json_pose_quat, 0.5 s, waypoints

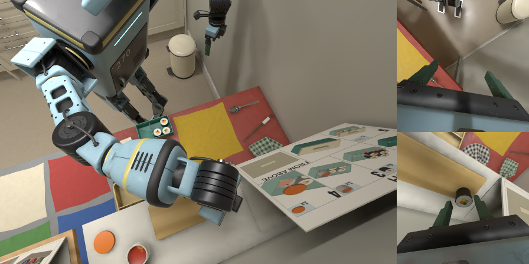R 660 -371 426, 26 -1 -97, 5 100 0, 51. L 358 267 232, 0 -1 -100, 1 100 -1, 110. Base. Camera 578 -406 964, -11 31 -94, 90 44 4
{"right": {"position": [0.660, -0.371, 0.426], "rotation": [0.130, 0.023, 0.991, -0.002], "gripper": 0.051}, "left": {"position": [0.358, 0.267, 0.232], "rotation": [0.001, 0.004, 1.000, -0.007], "gripper": 0.110}, "base": [0.000, 0.000, 0.000]}

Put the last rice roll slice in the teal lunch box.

{"right": {"position": [0.665, -0.370, 0.415]}}
